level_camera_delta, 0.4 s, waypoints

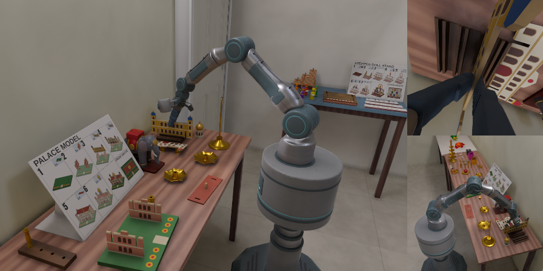R -160 682 1587, -33 94 9, -25 0 -97, 5. Base. Camera 778, 1 43 90, 100 -3 0

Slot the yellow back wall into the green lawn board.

R497359468500492499495 B500500500
